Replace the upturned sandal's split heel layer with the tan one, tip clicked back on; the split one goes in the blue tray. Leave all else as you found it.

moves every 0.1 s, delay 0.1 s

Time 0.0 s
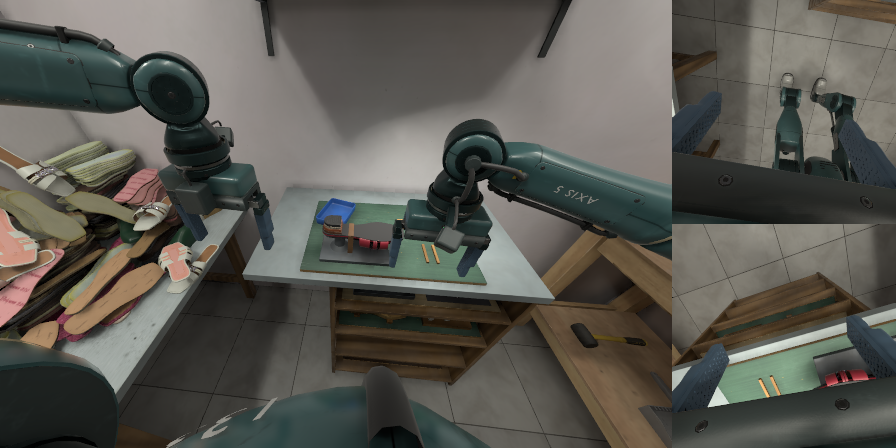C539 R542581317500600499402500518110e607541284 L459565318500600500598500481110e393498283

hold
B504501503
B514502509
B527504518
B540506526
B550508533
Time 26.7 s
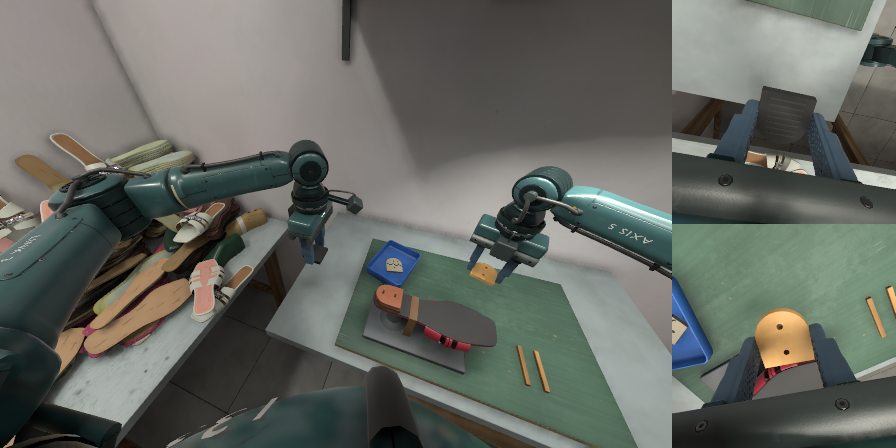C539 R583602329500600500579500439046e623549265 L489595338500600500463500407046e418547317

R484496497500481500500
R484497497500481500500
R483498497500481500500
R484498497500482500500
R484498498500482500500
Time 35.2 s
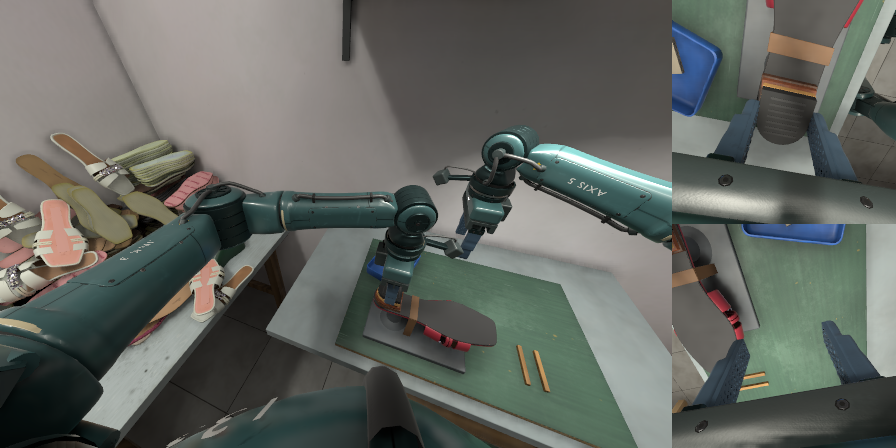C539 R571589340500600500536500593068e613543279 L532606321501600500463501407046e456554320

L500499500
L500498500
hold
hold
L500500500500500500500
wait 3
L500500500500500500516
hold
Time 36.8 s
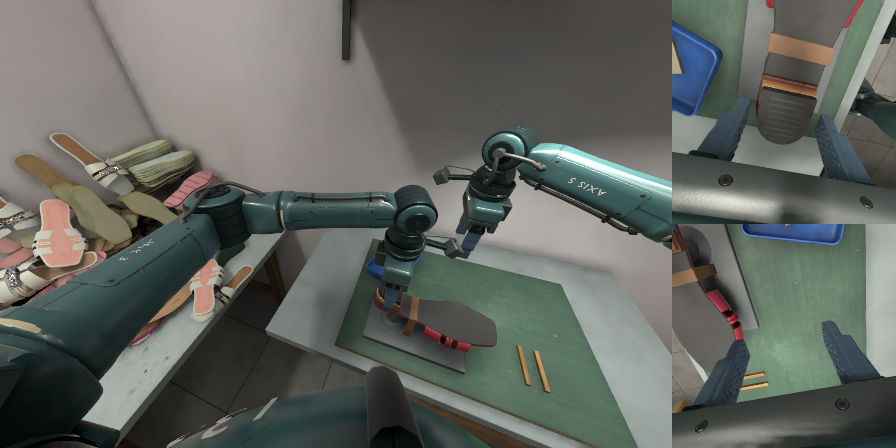C539 R571589340500600500536500593068e613543278 L531606321501600500463501407062e456554320

L498474499499500501508
L495461498
L486456495
L474458491e476474504
Re500501500 L464468488e466472503
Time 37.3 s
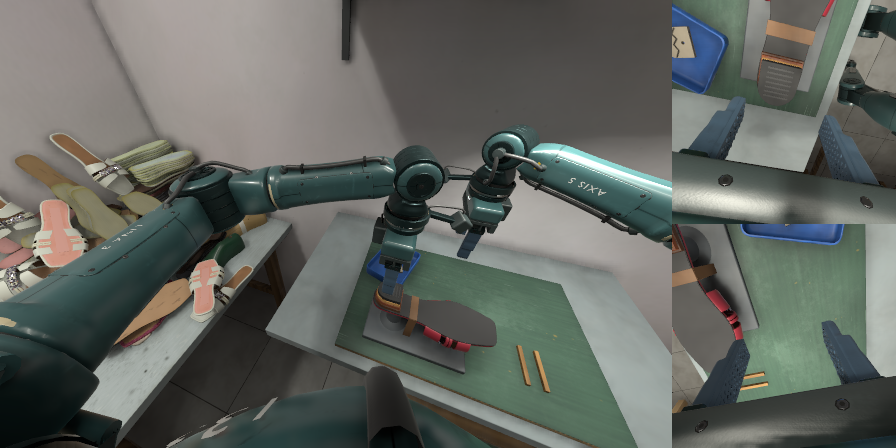C539 R571589340500600500536500593068e613543278 L527589319500600499463500407070e454546321

L458480486500500500500e459482501
Re500498500 L459491486e461494498
L469498489
L481501494
L492501497
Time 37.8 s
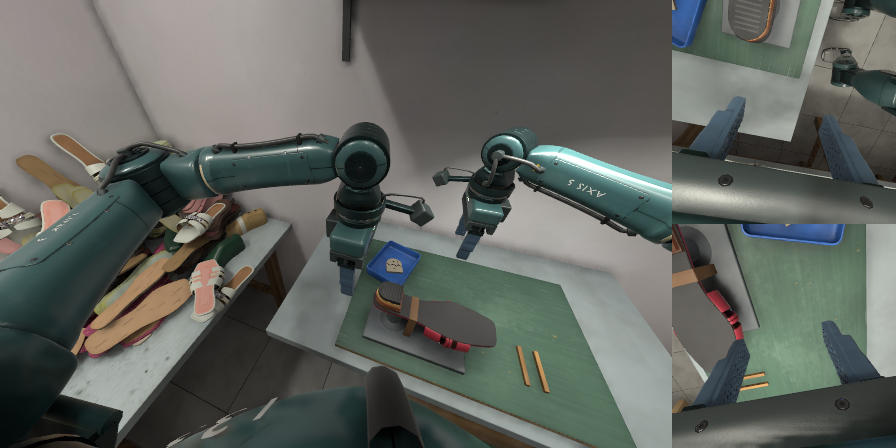C539 R571590340500600500536500593068e613543278 L508581313501600500463500407070e435539321

hold
hold
hold
L500500500
hold
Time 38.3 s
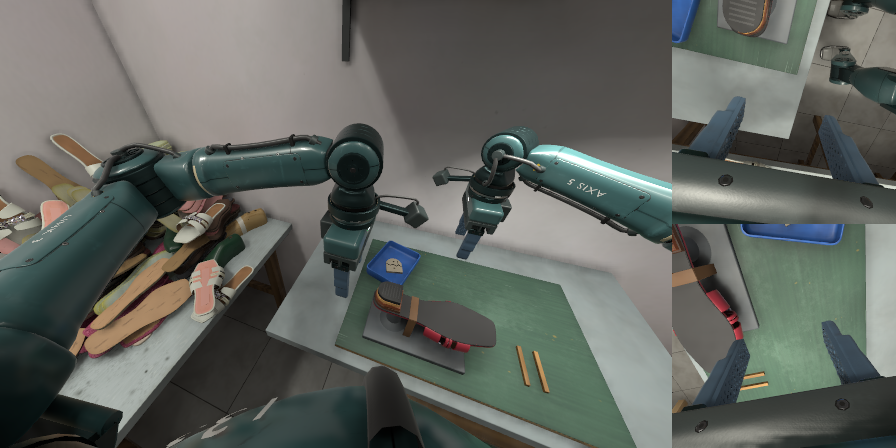C539 R571590340500600500536500593068e613543278 L507582312500600499463500407070e433540321

hold
hold
hold
hold
hold
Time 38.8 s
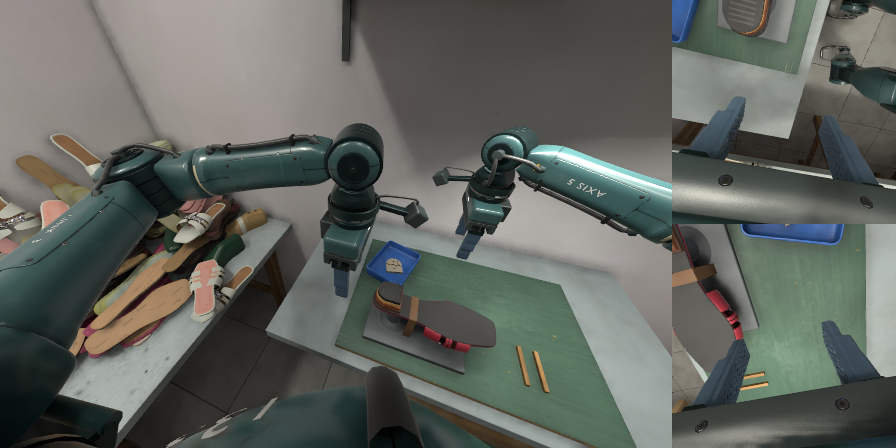C539 R571590340500600500536500593068e613543278 L507581312500600499463499407070e433540321

done
